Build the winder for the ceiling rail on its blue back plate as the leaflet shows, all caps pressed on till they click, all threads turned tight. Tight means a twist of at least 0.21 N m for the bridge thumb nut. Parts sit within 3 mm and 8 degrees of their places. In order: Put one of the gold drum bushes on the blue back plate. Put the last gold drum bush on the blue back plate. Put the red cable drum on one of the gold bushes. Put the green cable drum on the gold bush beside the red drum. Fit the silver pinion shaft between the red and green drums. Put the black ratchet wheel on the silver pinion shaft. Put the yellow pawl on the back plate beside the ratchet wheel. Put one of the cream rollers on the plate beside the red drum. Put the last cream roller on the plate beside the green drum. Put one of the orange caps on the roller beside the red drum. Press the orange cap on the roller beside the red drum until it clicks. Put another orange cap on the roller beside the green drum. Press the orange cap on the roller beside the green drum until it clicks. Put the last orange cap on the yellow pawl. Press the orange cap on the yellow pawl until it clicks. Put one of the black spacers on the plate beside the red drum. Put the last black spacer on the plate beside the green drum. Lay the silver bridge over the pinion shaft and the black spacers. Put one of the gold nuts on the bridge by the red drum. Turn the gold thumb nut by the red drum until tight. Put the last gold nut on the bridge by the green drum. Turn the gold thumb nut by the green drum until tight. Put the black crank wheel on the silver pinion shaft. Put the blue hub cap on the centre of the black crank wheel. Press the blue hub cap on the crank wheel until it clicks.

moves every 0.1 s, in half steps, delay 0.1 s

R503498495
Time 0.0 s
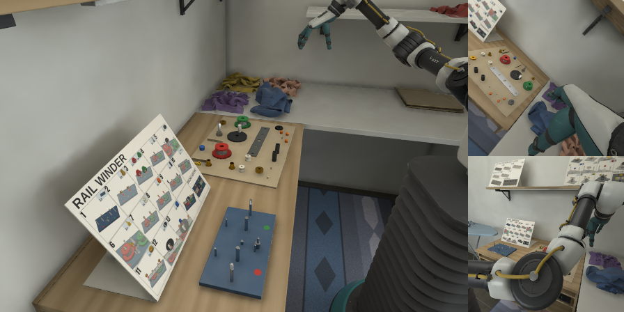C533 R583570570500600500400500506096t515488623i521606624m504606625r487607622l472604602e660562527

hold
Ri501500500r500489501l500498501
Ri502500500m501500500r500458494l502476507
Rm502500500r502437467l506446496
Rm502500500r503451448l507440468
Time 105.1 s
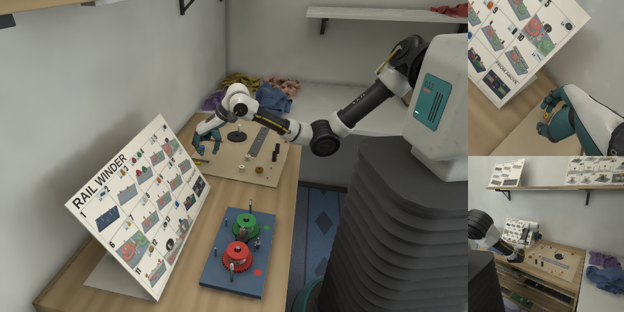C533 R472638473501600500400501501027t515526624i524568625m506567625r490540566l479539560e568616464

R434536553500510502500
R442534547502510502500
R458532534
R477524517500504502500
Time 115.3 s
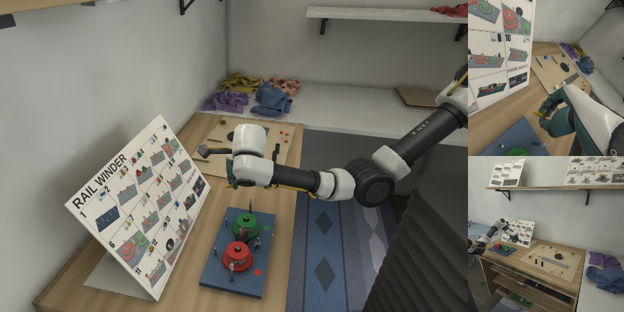C533 R499631416500600500484500599005t514537623i523556625m506557625r490543556l478542551e578609391

Rt502508498i499494498 B484553500
B485551500
B487546501
B488539501
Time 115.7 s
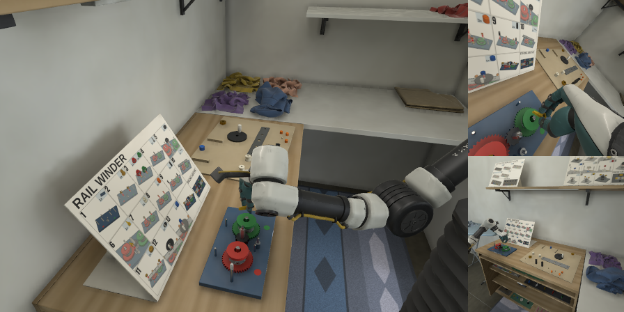C533 R509631391500600500484500599005t515536624i523555625m506557624r490543556l478542551e589609364

B490533500
B493526500
B495517500
B497509500
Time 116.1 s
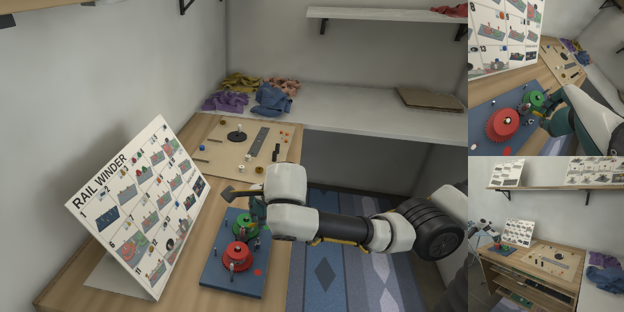C533 R513631379500600501484499599005t515536624i523555625m506557624r490543556l478542551e593609352

hold
hold
hold
hold
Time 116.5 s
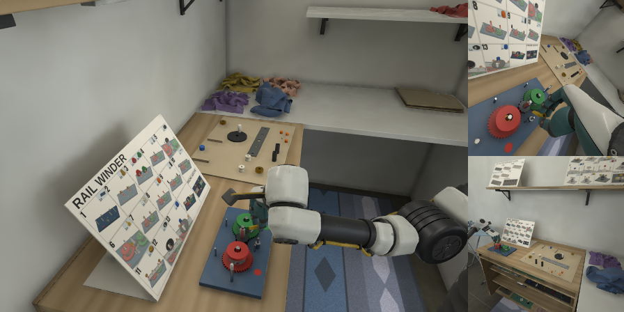C533 R513632379500600500484500599005t515536624i523555625m506557624r490543556l478542551e593609351

hold
hold
hold
hold
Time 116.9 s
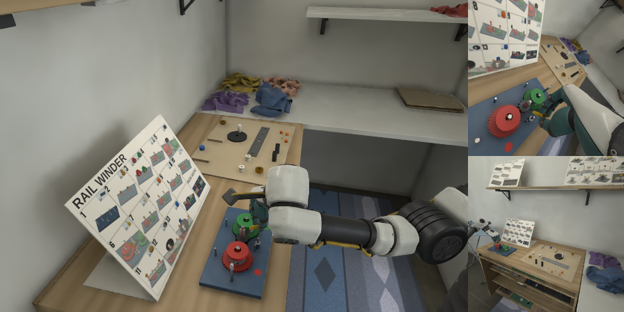C533 R513632379500600500484500599005t515536624i523555625m506557624r490543556l478542551e594609351

R501504504500504502500
R501512508501506506500
R503528508501506506500
R503540506501504506500
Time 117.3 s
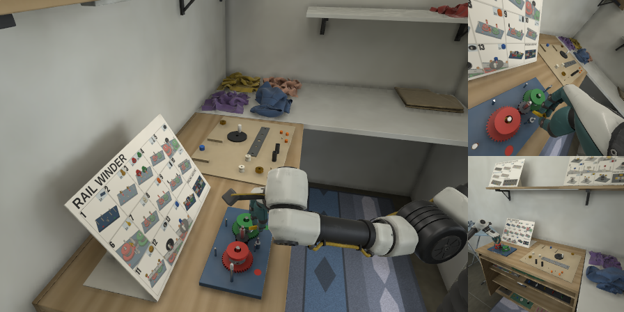C533 R513634380498600501487499599005t515536624i523555625m506557624r490543556l478542551e594609352

R502538502501502506500
R502524500499500506500
R504512497499500504500
R504502497500500502500
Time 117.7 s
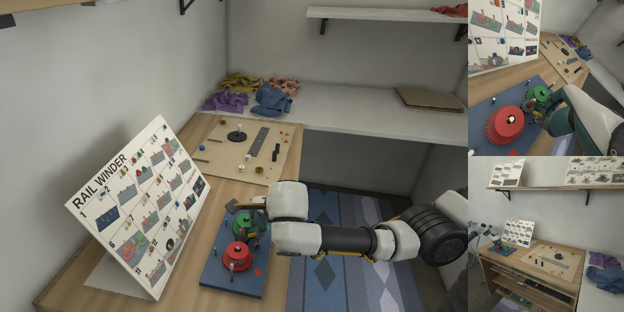C533 R513642381494600500488499599005t515536624i523555625m506557624r490543556l478542551e597613353

hold
hold
R502502498
R500508498
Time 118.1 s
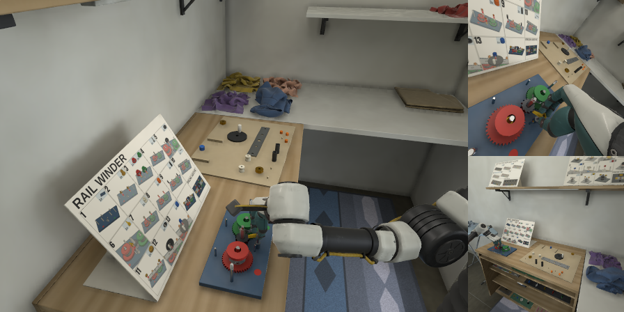C533 R513642381494600501488498599005t515536624i523555625m506557624r490543556l478542551e598613353

R502512498
R502510498
R502506498502500500500
R502500498
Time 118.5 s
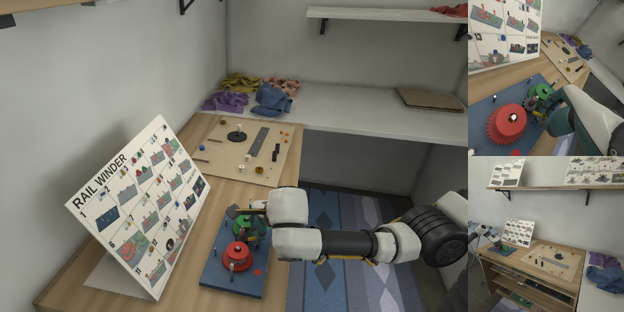C533 R513645381494600501488498599005t515536624i524555625m506557624r490543556l478542551e598613353

hold
hold
hold
hold
R502508498
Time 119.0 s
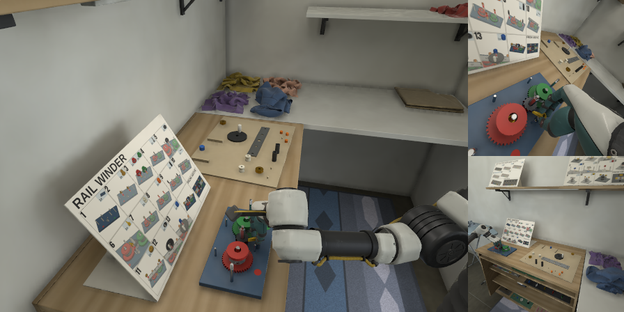C533 R513645381494600501488498599005t515536624i523555625m506557624r490543556l478542551e598613353

R502518498
R502516500
hold
hold
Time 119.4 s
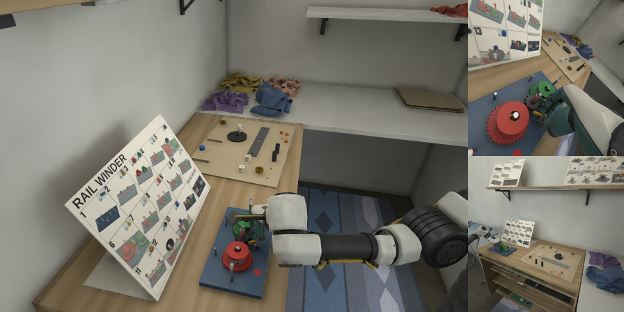C533 R513648381494600502488498599005t515536624i523555625m506557624r490543556l478542551e598614353

R502496498
Rt501506498i499495498m500497499
Rt500502499i500498499m500499499
Rt500499500i500501500m500501500
Rt500497500i500504500m500503500
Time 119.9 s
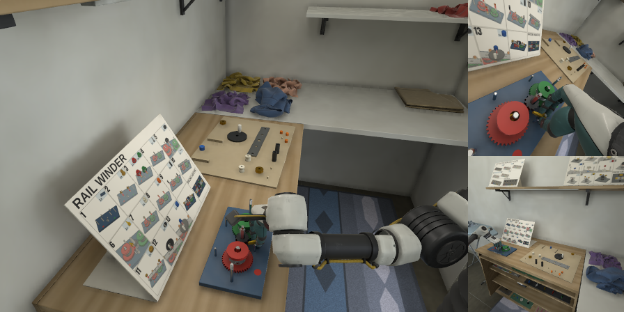C533 R513648381494600501488498599005t514536624i524555625m506557624r490543556l478542551e598614353

hold
hold
hold
hold
R502492500
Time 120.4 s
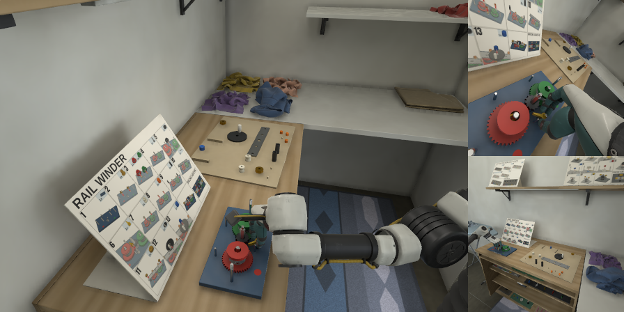C533 R513648381494600501488498599012t514533624i524559625m506560624r490543556l478542551e598614353

R502480500500500498500
R502462498499500496500t501500500i500502500r500498502l500499502
R502444498499500494500r500499504l500499503
R502432498499500494500t501493501i500508501m500507501r500497505l501497504
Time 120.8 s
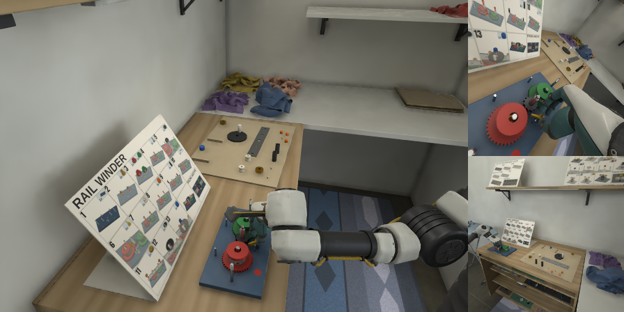C533 R513644381495600501488498599012t514533624i524559625m506560624r490542556l478541551e597613353

R500438500499502494500t500489501i500511501m500511501r500499506l501499505
R500456500499502494500i500509500r500500504
R502476498499500496500m500505500r500500504l500500503
Rr500500502
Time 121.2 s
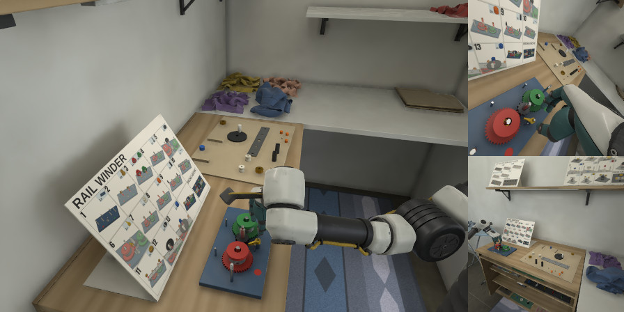C533 R513633381499600500489500599031t515524625i524570626m506570625r490540563l479540557e593608353

Ri500501500r500500502l500500502
hold
Rt500507500i500494500m500495500
R502506500500494500500i500490500
R502516500500486500500t500506500i500495500m500495500
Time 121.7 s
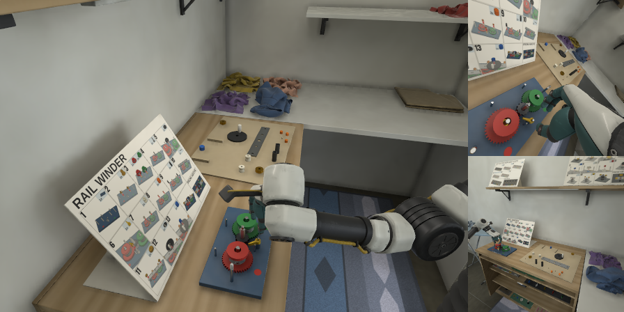C533 R513633381500600500487500599025t515527625i524566625m506568625r490541566l478539559e593608353

R504522501500482500500t500505500i500495500m500495500
R504522501500482502500t500501500i500499500m500498500
R504524501500482502500t501505498i500496499m500498499
R502524500500482502500t500501500i500499500m501500500
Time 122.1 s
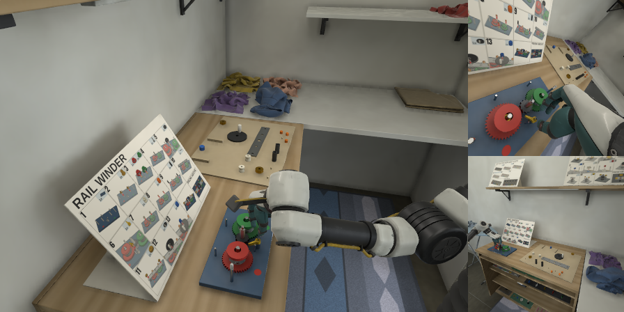C533 R513638381500600500474500597016t515531624i524562625m506564625r490541566l478539559e597613354

R502528500500484500500t500505499i500498500m500498500
R502530500500490500500t501507498i499497499m500496499r500500497l501500498
R502532500t500499500i500501500m500498500r500499500l501500500
R502528498r500500501
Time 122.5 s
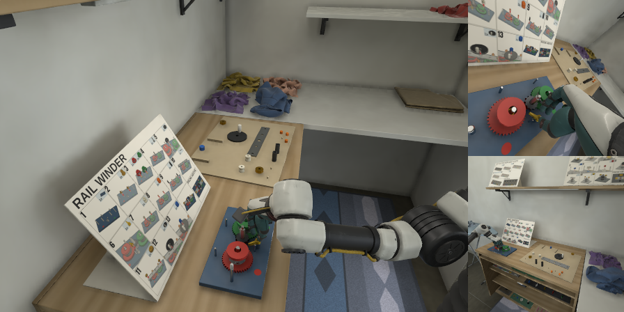C533 R513645381500600500466500594008t516537623i523559625m506561625r490540564l479539558e600615354

R504516497
hold
hold
Rt500504500i500495500m500495500
R502496500500498500500
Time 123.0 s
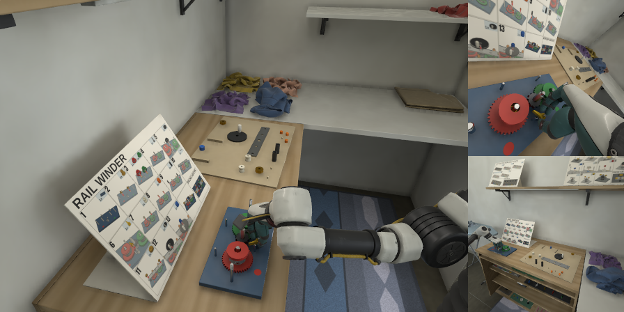C533 R513648381500600500466500594014t515533624i524562625m506561625r490540566l479539559e601616354

Rt500504500i500495500m500495500
Rt500499500i500495500m500495500
Ri500495500m500499500
Rt500504499i499499499m500499499
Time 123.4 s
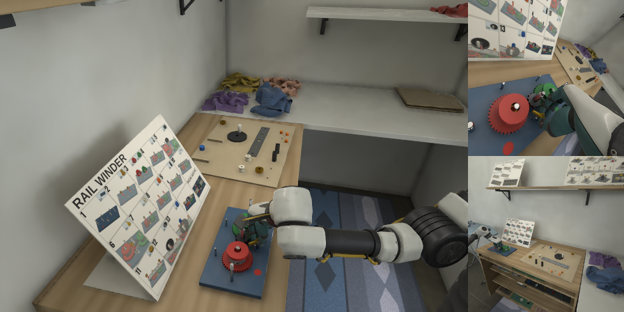C533 R513648382500600500466500594007t515533625i524556626m506555626r490540566l479539559e601616355

R502498498t501510497i499499498m500498498r500500498l500500499
Rt501513496i499498498m500496498r500500497l500500497
R502496498500502500500t501509498m500497499r500500497
R502496500500508500500r500500497l501500497
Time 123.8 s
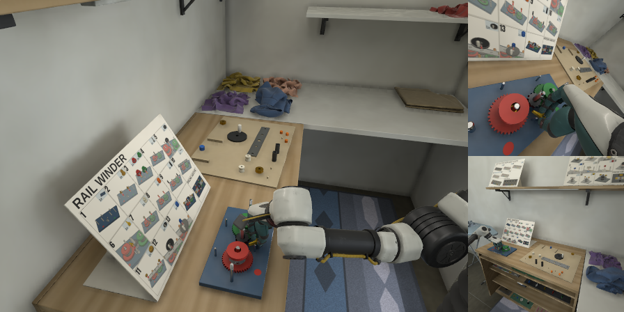C533 R513648381500600500466500594005t515536624i524556625m507556625r490540564l479539558e601616355

R500496500502514502500m499496498r500500497
R502496498502516502500r500500497l501501498
R502496498500516500500t501510497r500500497l500500498
Ri499496499l500500498
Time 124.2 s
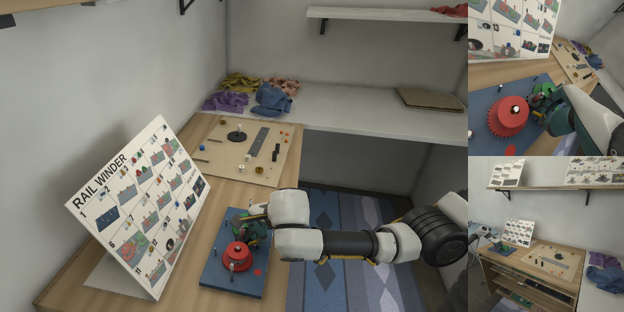C533 R513648381499600500475499597005t515536624i524556625m506555625r490540560l479540555e599614354

Rt501510497r500501497l500500498
Rm500496498l500501498
hold
Rt501508498i499497499m500497499
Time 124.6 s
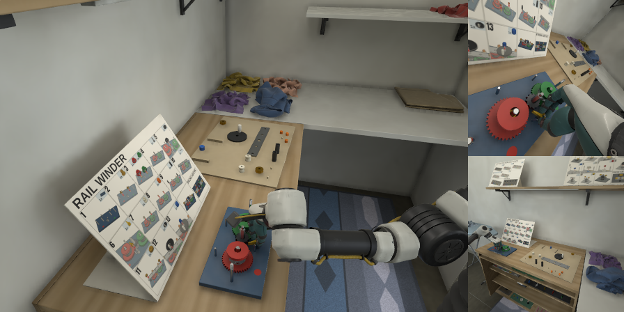C533 R513648381500600500477500597005t515536624i524556625m506555625r490541557l479541552e598614354

Rt500503500i500499500m500499500
Rt500499500i500501500m500501500r500500501l500499501
Rt500497500i500503500m500503500
Rt500497500i500504500m500504500
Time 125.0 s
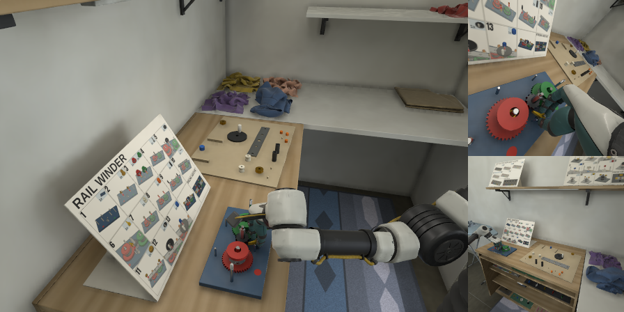C533 R513648381500600500477500597007t515534625i524557625m506556625r490541557l478540552e598614354

Rt500498500m500503500
Ri500502500m500502500r500499501l501500501
Rm500502500r500498503l500500503
Ri500501500r500499506
hold
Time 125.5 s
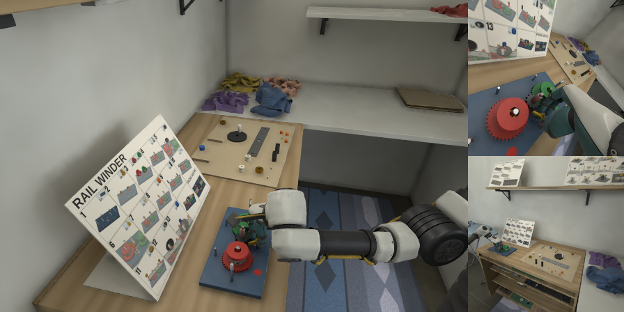C533 R513648381500600500477500597013t515532625i524560625m506560625r490540559l479540554e598614354

R502494500i500501500l500500502
R502480500r500500502
R502462500r500500502
R502442498l501500502
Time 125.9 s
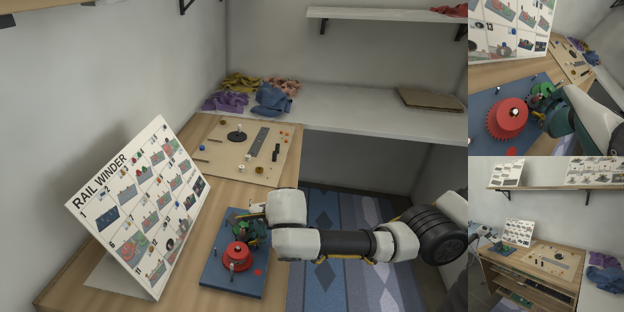C533 R513645382500600500477500597014t515532625i524561625m506561625r490539565l478540557e598613354

R502432498t500495500i500505500m500506500r500501501
R502438498t500490500i500510500m500511500
R502454498m500509500l500500501
R504476497l500499501
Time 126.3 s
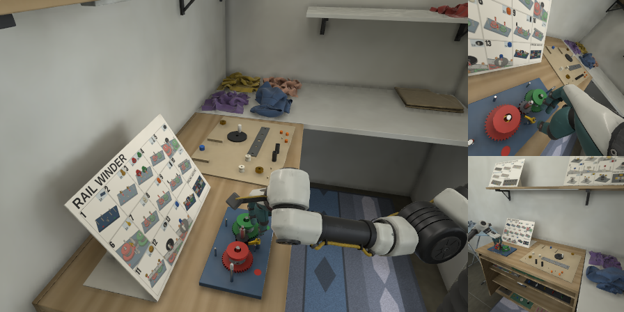C533 R513635382499600500477500597025t515527625i524566625m506567625r490540566l479540559e596611353

hold
hold
hold
B500499500
B502491500
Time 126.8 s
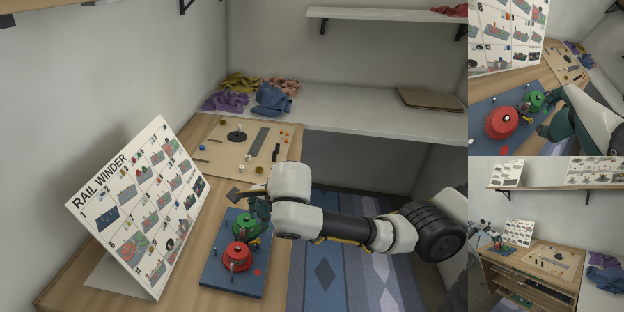C533 R513632381500600500477500597034t514522625i524571625m506572625r490540566l479539560e595611353

B506477499
B510463498
B512453498
B513449498
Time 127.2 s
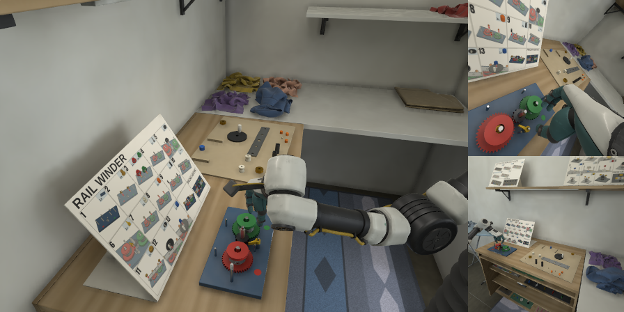C533 R510632392500600500478499597034t514522625i524571625m506572625r490540566l479539560e590610368

B513451497
B510460498
B507474499
B503490500
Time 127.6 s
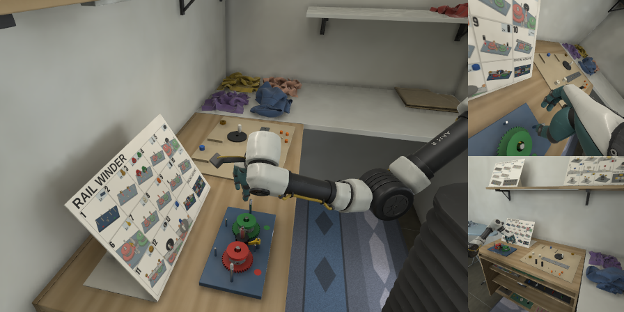C533 R503633413500600499478501598034t514522625i524571625m506572625r490540566l479539560e585610382

hold
hold
hold
R498500511
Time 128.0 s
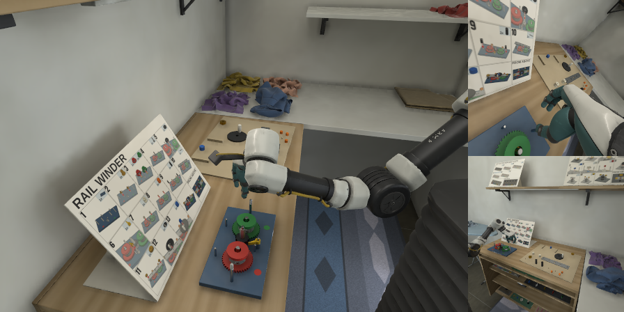C533 R503631412500600500478500598034t514522625i524571625m506572625r490540566l479539560e584611384

hold
hold
hold
R504496499
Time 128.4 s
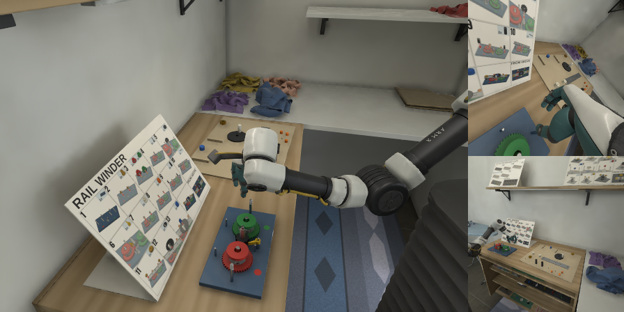C533 R503632414500600500478500598034t514522625i524571625m506572625r490540566l479539560e584610385

R504496522500492500500
R503498548500482500500
R505498580500472500500
R506500601500464500500
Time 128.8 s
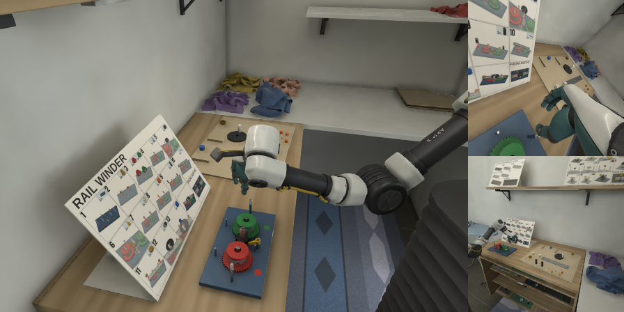C533 R503632419500600500472500596034t514522625i524571625m506572625r490540566l479539560e585612389

R508498610500460502500
R508498610500460502500
R508498610502460500500
R508498612502460500500
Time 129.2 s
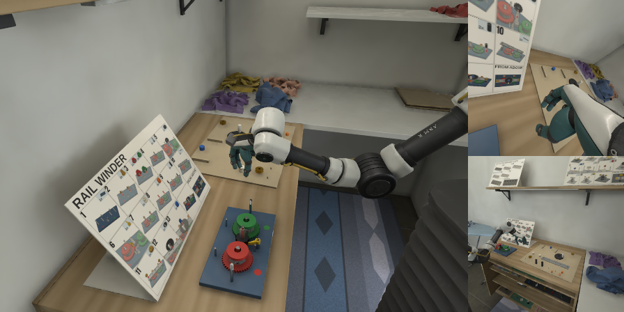C533 R504633441500600500447500585034t514522625i524571625m506572625r490540566l479539560e590616409

R508498608500462502500
R506506601500464502500
R505532572500474500500
R506556542500486500500
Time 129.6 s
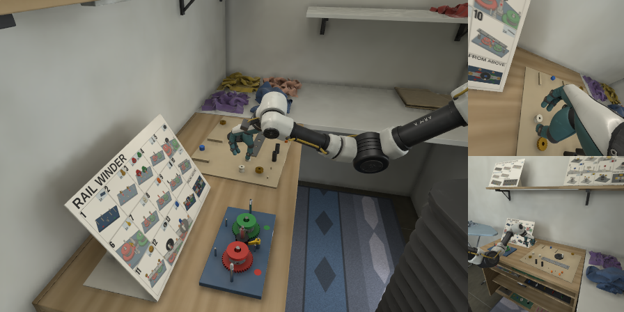C533 R505635467500600500424500565034t514522625i524571625m506572625r490540566l479539560e599611435

R503560514500494502500
R502548502500498502500
R502526498
hold
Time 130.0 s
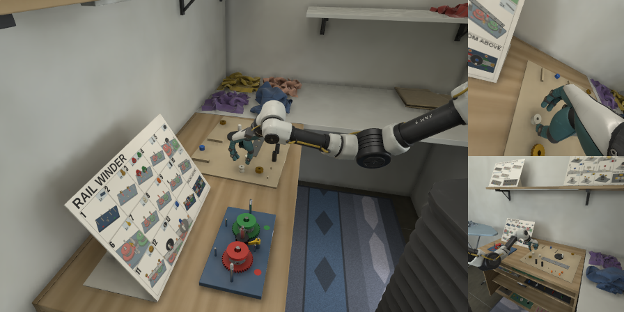C533 R505646470500600500421500561034t514522625i524571625m506572625r490540566l479539560e602613435

hold
hold
hold
R502510500t501503500i500499500m500499500
R502524502t501508499i500498500m500498500r500500499
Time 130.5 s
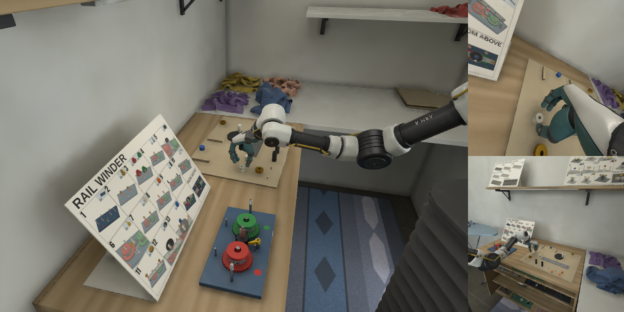C533 R505648470500600500421500562034t515523625i524571625m506572625r490540566l479539560e602613435

R504532501t500503500i500497500m500497500r499500500
R502526500t500507498m500497499r500500499
R502514498t500498500m500498500r500500501
hold
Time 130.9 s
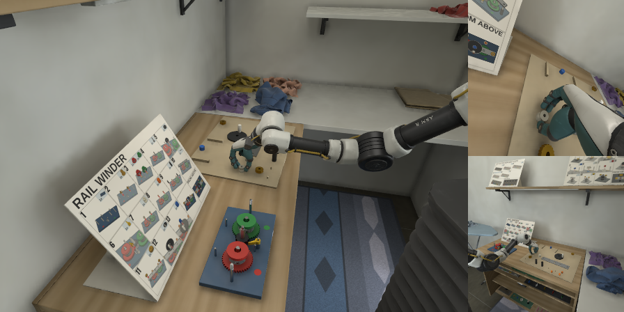C533 R505654471500600500421500562024t515529624i524568625m506568625r490540566l479539559e602614434

hold
Rt500503500i500495500m500495500
Rt500504500
Rt500504500i500495500m500495500
